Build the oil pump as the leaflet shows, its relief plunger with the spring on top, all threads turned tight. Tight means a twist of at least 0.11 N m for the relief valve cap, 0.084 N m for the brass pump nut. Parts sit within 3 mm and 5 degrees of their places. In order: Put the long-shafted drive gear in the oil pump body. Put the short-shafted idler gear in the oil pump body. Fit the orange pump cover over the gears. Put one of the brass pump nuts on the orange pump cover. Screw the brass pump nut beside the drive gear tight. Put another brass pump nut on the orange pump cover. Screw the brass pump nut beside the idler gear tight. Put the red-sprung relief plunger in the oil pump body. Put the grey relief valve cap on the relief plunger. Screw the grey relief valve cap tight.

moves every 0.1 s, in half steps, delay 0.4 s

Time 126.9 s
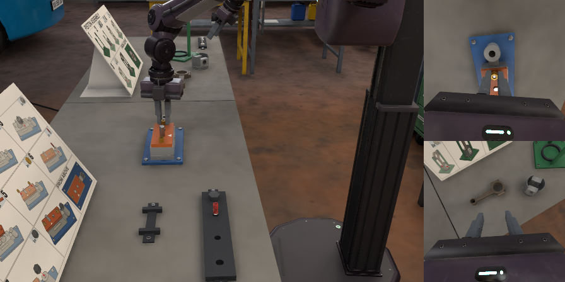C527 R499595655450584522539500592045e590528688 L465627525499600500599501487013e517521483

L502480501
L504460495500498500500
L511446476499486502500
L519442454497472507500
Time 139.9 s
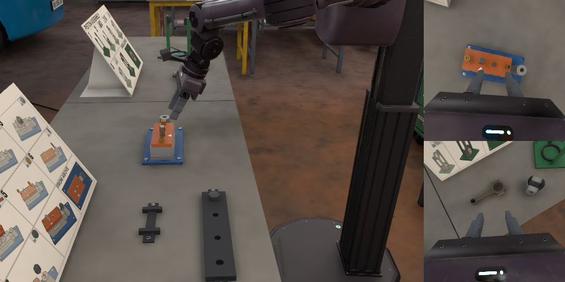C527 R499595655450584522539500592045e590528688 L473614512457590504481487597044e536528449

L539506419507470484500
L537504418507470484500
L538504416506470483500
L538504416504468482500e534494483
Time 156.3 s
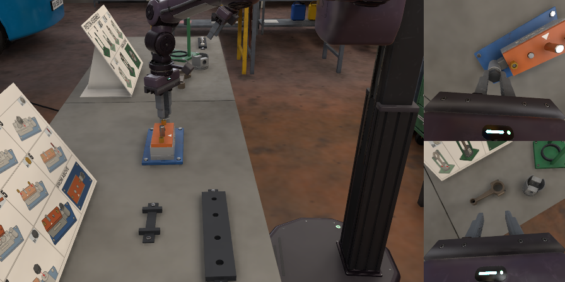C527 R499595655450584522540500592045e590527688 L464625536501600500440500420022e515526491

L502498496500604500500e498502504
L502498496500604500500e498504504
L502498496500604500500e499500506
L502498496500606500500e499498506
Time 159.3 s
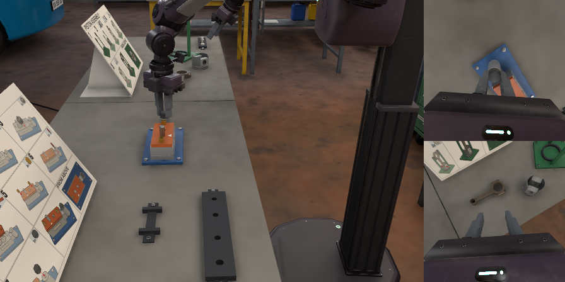C527 R499595655450584522539500592045e590528688 L464625536500600500581500441022e516517496

L503498499500456500500
L503500499500416500500
L503500499500398500500
L503500497499394502500
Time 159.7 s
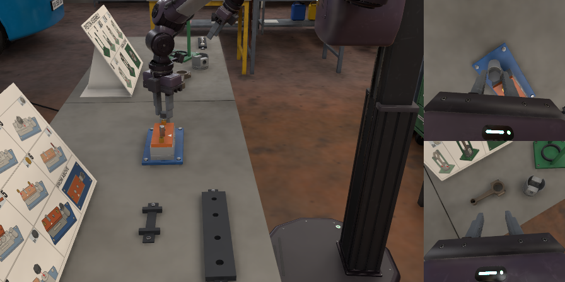C527 R499595655450584522539500592045e590528688 L464625536500600500581500441032e516517496

L503498497499394502500
L503498499500396500500
L503498499500396500500
L503500497500394500500
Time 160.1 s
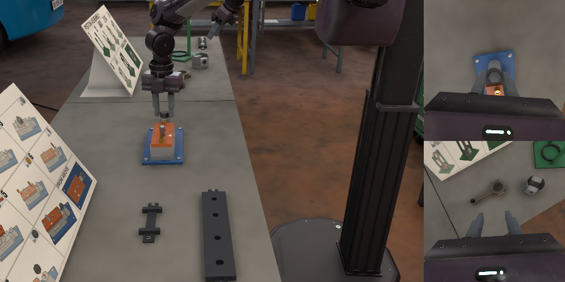C527 R499595655450584522539500592045e590528688 L464625536501600500600499491032e515521493

L503500497500396500500
L503498497500396500500e498516504
L503498499499396502500e499506506
L503500499499396502500e499504506
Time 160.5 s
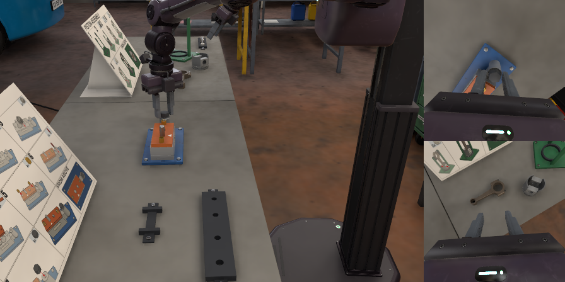C527 R499595655450584522539500592045e590528688 L464625536500600500575500566032e515527491

L503500499500396500500e498502510
L503498499500396500500e498500510
L503498499500394500500e499502508
L503498497500394500500
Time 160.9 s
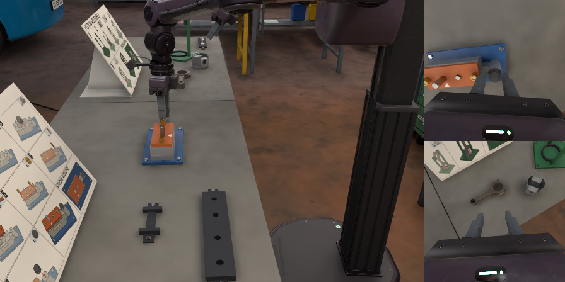C527 R499595655450584522539500592045e590527688 L464625536500600500505500600032e516530490

L502498496500396500500e499504506
L502498496500396500500e499498508
L503498499500396500500e499498508
L503500497500394500500e496498509
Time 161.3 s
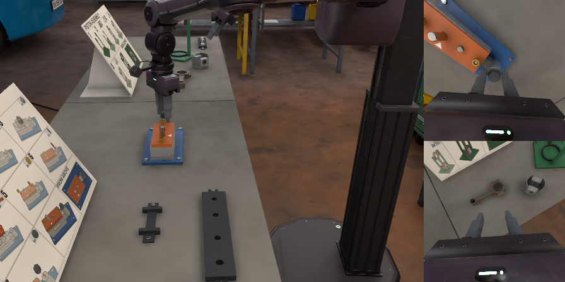C527 R499595655450584522540500592045e590528688 L464625536500600500432500573032e516530490

L503498497500394500500e497500507
L503498497500396500500e497502507
L503500497500396500500e497506507
L503498499500394500500e496506509
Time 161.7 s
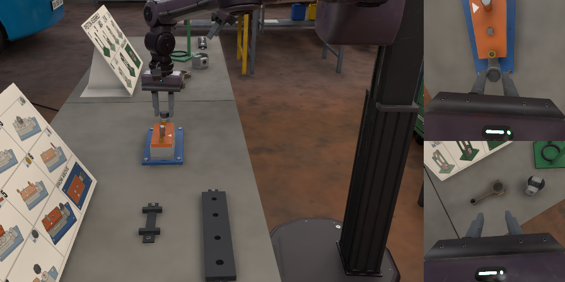C527 R499595655450584522539500592045e590528688 L464625536500600500400500501032e516530490

L503498499500396500500e499500508
L503498499500404500500
L503498497500440500500
L503500497500478500500
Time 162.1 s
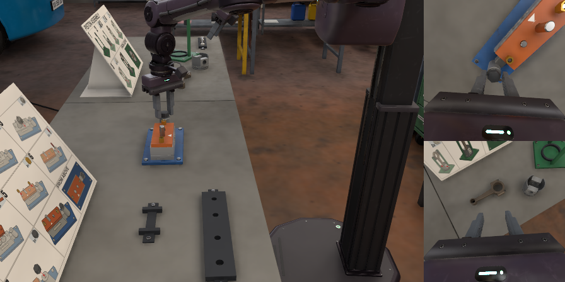C527 R499595655450584522540500592045e590528688 L464625536500600500430500429032e516530489

hold
hold
L503498497500502500468
hold
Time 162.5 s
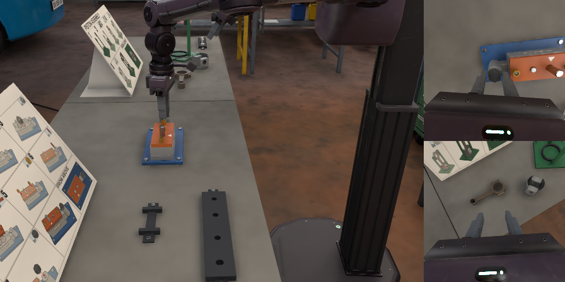C527 R499595655450584522539500592045e590528688 L464625536500600500488500401032e516531489

L502498496
hold
hold
hold
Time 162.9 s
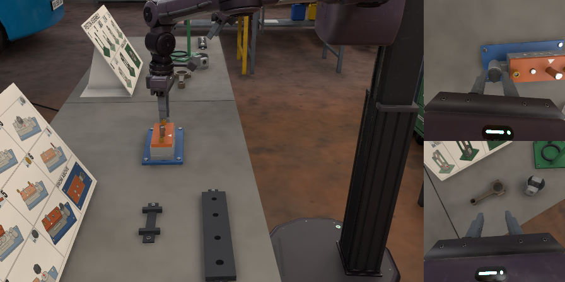C527 R499595655450584522539500592045e590528688 L464625536500600500489500401032e516531489

L503498497500506500500
L503498497500544500500
L503498497500584500500e496482514
L503498497500602500500
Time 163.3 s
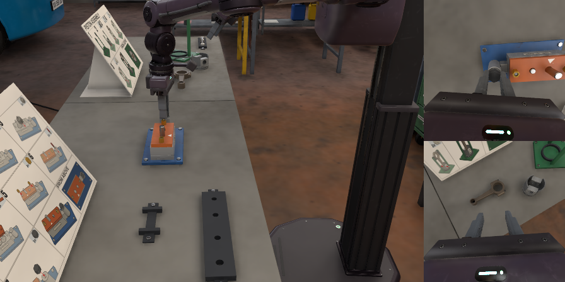C527 R499595655450584522540500592045e590528688 L464625536500600500489500401022e516531489

L503498497500606500500e497474516
L503498497500604500500
L502498496500604500500
L502498496500606500500
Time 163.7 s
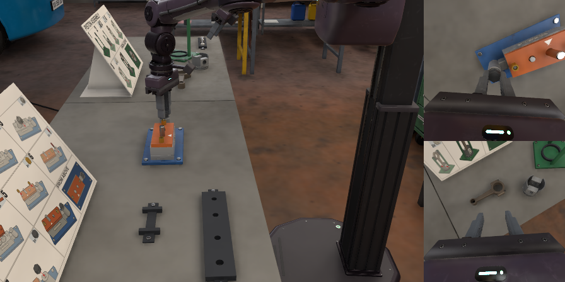C527 R499595655450584522540500592045e590528688 L464625536500600500449500414022e516529490

L502498496500604500500
L502498496500604500500
L502498496501606498500e499496513
L502498496501606498500e499504508
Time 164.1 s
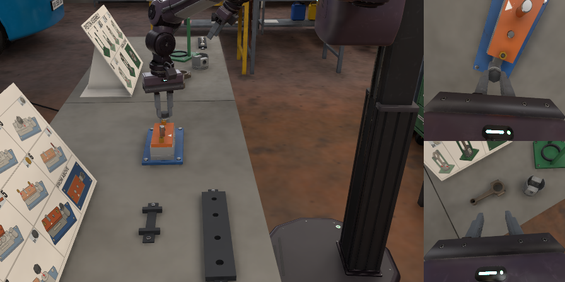C527 R499595655450584522539500592045e590528688 L464625536500600500403500478022e515524492

L502498496500604500500e499502506
L502498496500604500500e498502504
L502498496500604500500e498506504
L502498496500604500500e498506504
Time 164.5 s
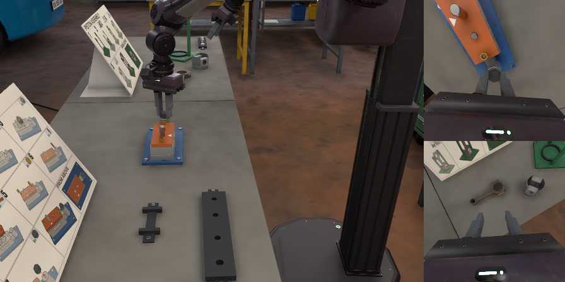C527 R499595655450584522539500592045e590528688 L464626536500600500417500555022e515520494

L502498496500606500500e499508506
L502498496500606500500e499504506
L501498498501604498500e498502505
L501498498501604498500e498504505
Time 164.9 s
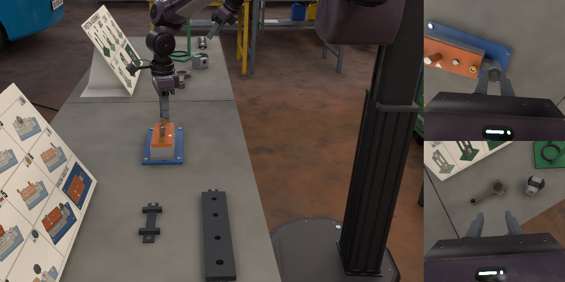C527 R499595655450584522539500592045e590527688 L464626536500600500481500598022e515520493

L501498498500606500500e498504504
L501498498502606501500
L501498498501606498500e498500505
L501498498500606500500e498508504
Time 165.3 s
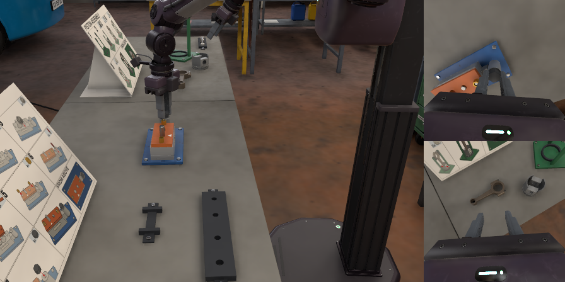C527 R499595655450584522539500592045e590528688 L464626536500600500558500582022e515521493

L501498498501604498500e498506505
L501498498501604498500
L501500498500598500500
L501498498500562500500
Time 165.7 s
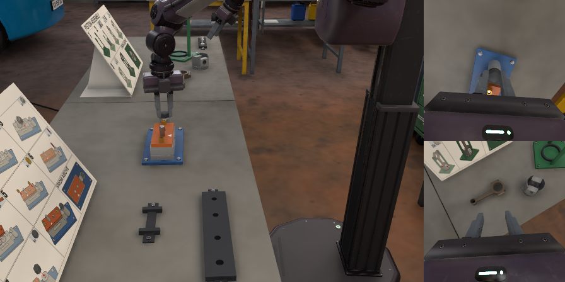C527 R499595655450584522539500592045e590528688 L464626536500600500599500514022e515520494

hold
hold
hold
L503498497500500500510
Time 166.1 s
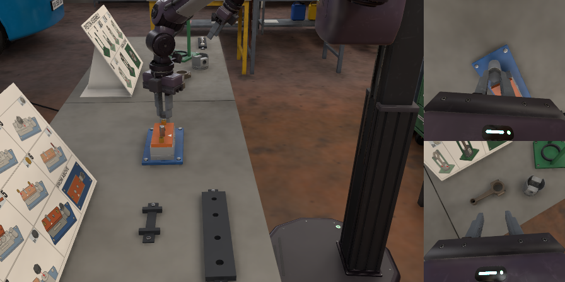C527 R499595655450584522539500592045e590527688 L464626536500600500583500444022e515518495

hold
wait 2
L503500499
L503500499
L503500499500478500500
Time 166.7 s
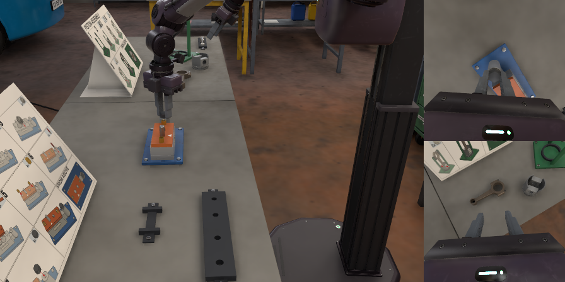C527 R499595655450584522539500592045e590527688 L464626536500600500581500441022e515518495

L503498499500436500500
L503498497500408500500
L503500497500402500500
L503500497499402502500
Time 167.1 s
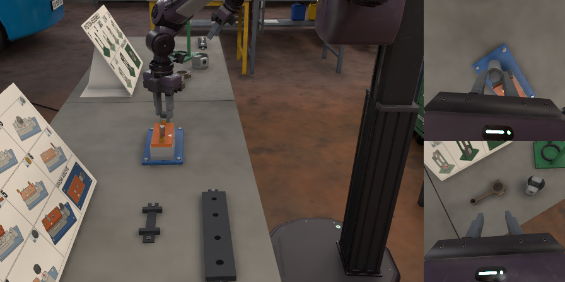C527 R499595655450584522539500592045e590527688 L464626536500600500581500441032e515518495

L503498497499402502500
L503498499500402500500
L503498499500400500500
L503500497500400500500
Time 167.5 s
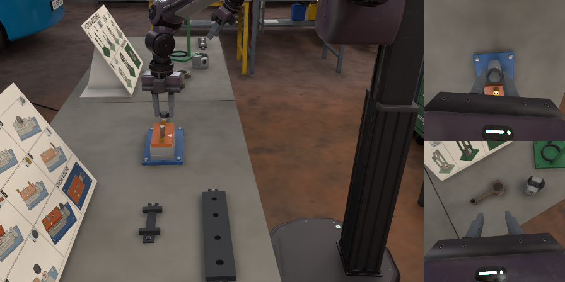C527 R499595655450584522540500592045e590527688 L464626536501600500600499498032e515522493

L502500496500402500500
L503498499499402502500e501514503
L503498499499400502500e499498506
L503498499500400500500
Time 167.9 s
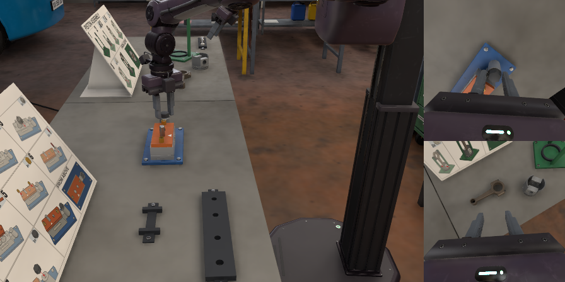C527 R499595655450584522539500592045e590527688 L464626536500600500574500567032e515528491

L503498499500402500500e498502510
L503500497500402500500
L502496496499402502500e500500504
L504500495500400500500e497498507
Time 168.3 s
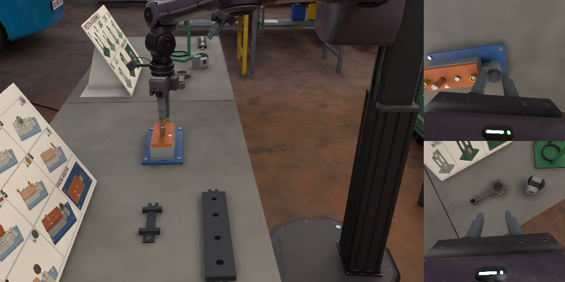C527 R499595655450584522539500592045e590528688 L464626536500600500507500600032e516530490

L503498499500400500500e498502510
L503498499500402500500e498498510
L503498499500402500500
L503498499500400500500e499502508
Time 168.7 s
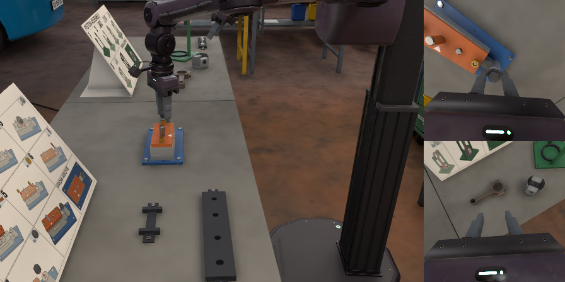C527 R499595655450584522540500592045e590527688 L464626536500600500437500577032e516531490

L503500497500400500500e499498508
L502498496499424502500e496496509
L503500497500464500500
hold
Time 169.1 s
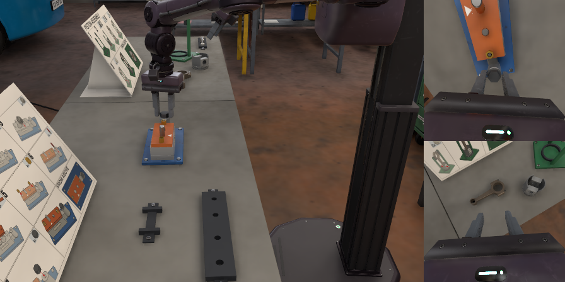C527 R499595655450584522539500592045e590528688 L464626536500600500401500512032e516531490

hold
hold
hold
L503498497500500500468
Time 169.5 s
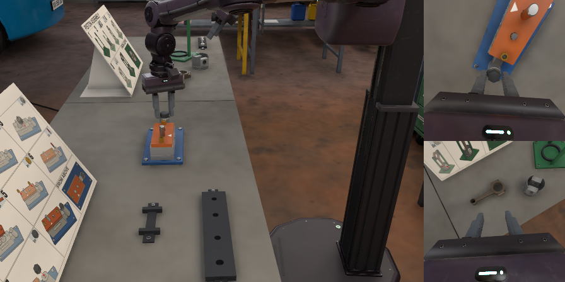C527 R499595655450584522539500592045e590528688 L464626536500600500409500460032e516530490

hold
hold
hold
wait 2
L501498498500524500500
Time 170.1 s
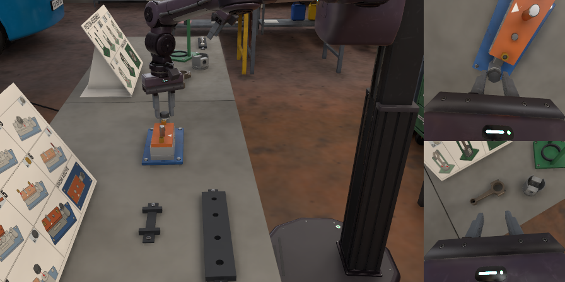C527 R499595655450584522539500592045e590528688 L464626536500600500409500459027e516530490

L501498498500568500500
L501498498502596501500
L501498498502604501500
L501498498500606500500e496472518
L501498498500606500500
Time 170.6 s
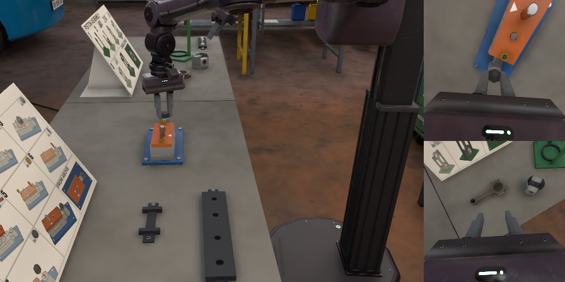C527 R499595655450584522539500592045e590528688 L464626536501600500406501466022e516529490

L503498499502606501500
L503498497500606500500
L503498497500606500500e498496508
L503498497500606500500e498508499
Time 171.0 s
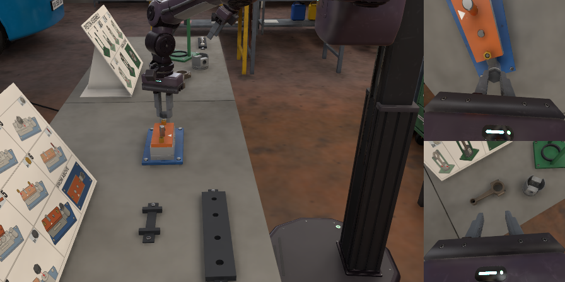C527 R499595655450584522539500592045e590528688 L464626536500600500409501541022e515524492

L502498496500606500500e498506504
L502498496501606498500e499504508
L502498496501606498500e499502508
L502498496500606500500e499502506
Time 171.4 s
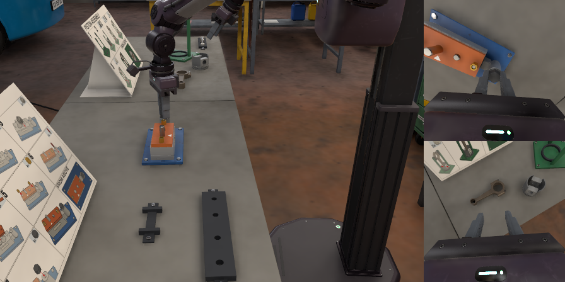C527 R499595655450584522539500592045e590528688 L464626536500600500468500595022e515520494

L502498496500606500500e498502504
L502498496501604498500e499504508
L502498496501604498500e499504508
L502498496502606501500e500502509
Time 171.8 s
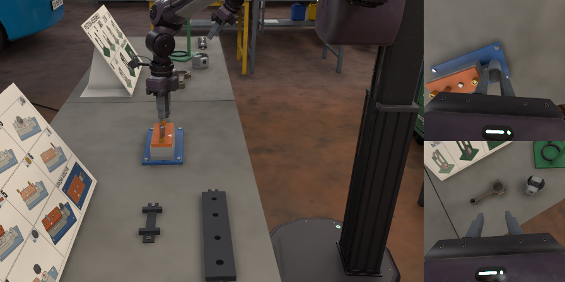C527 R499595656450584522540500592045e590528688 L464626536500600500547500588022e515521494

L502498496502582501500e500504504
L502498496500540500500
hold
hold
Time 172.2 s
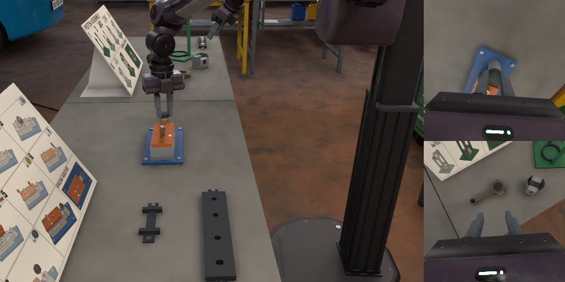C527 R499595655450584522540500592045e590528688 L464626536500600500596500528022e515521494

L502498496500502500538
hold
hold
hold
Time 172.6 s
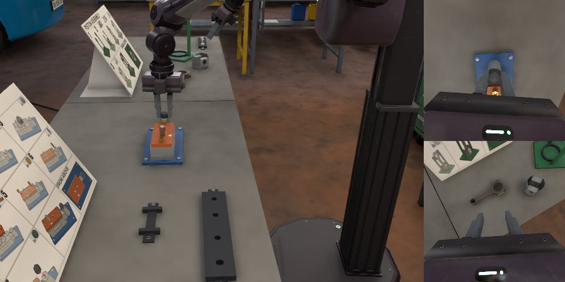C527 R499595655450584522539500592045e590528688 L464626536500600500600500491022e515521494

hold
hold
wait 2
L503496499
L503482499
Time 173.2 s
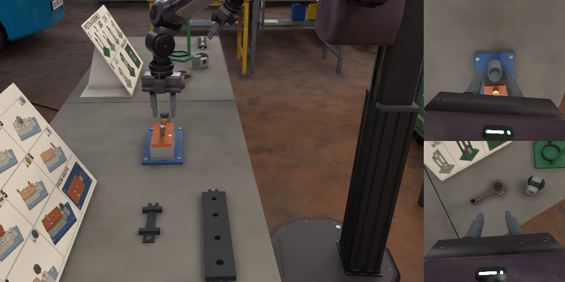C527 R499595655450584522539500592045e590528688 L464626536500600500600500490050e515521494

L503466497502496501500
L508452488501480507500
L513446477500462513500
L514452469503448517500
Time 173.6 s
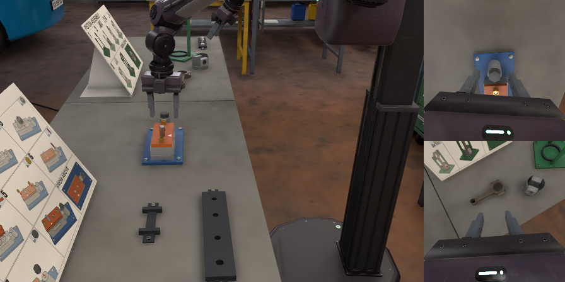C527 R499595655450584522539500592045e590528688 L464626536500600500600500490060e515520494

L517464464507440519500
L516474465509438519500
L512480468511440520500
L515486467512440521500
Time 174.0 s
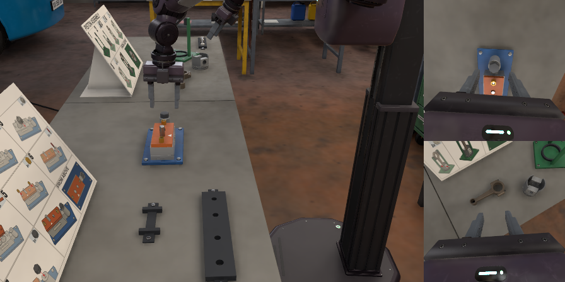C527 R499595656450584522539500592045e590528688 L465616534495600500600505505060e517515486

L518486464515440520500
L519486463518440519500
L519486458520442520500
L522488453522444519500
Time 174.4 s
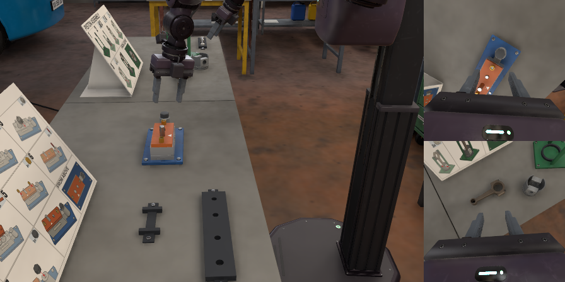C527 R499595655450584522539500592045e590528688 L468610527480598501585517550060e522514471

L524488452524444520500
L524488452525450518500
L523488454522458514500
L522490462517468512500
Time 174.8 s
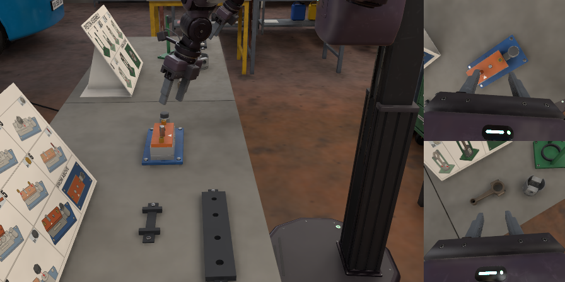C527 R499595655450584522539500592045e590528688 L471607519465593501551519584060e530516457

L518492471512478508500
L509496484507488503500
hold
hold
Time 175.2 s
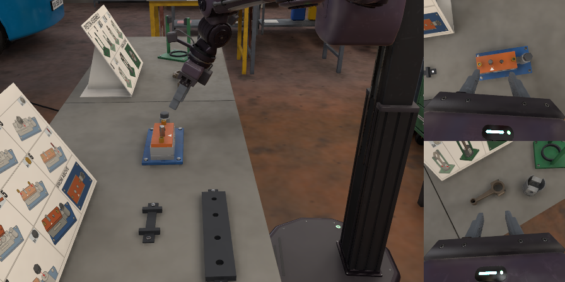C527 R499595655450584522539500592045e590528688 L476604508452588501513506599060e541520444

hold
hold
L503498497
hold
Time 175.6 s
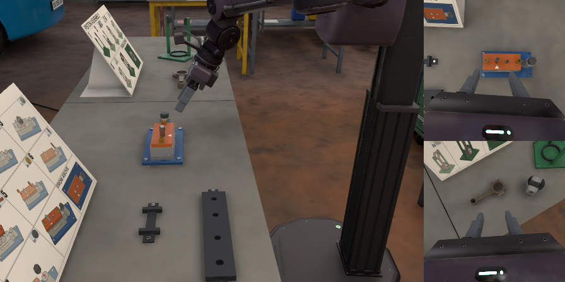C527 R499595655450584522539500592045e590528688 L478604504449586501502500600060e546521440

hold
hold
hold
hold
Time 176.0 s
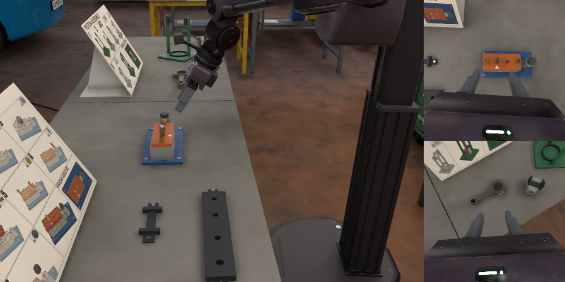C527 R499595655450584522539500592045e590528688 L478604504449586501503500600060e546521440

hold
hold
hold
hold
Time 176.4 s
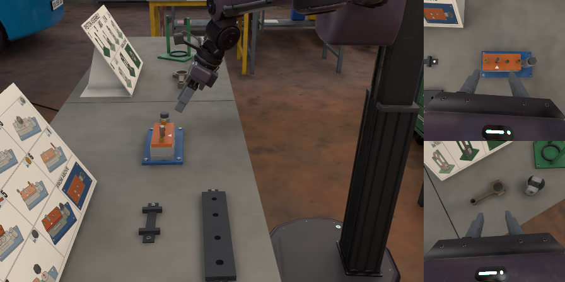C527 R499595655450584522540500592045e590528688 L478604504449586501503500600060e546521440

hold
hold
hold
hold
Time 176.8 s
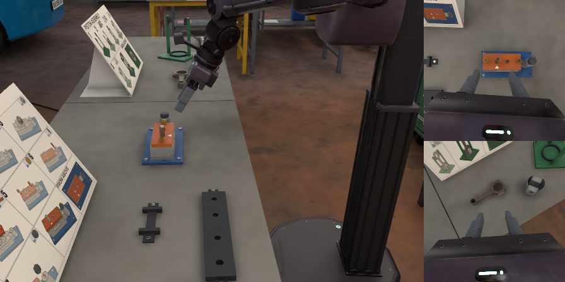C527 R499595655450584522539500592045e590528688 L478604504449586501503500600060e546521440

done
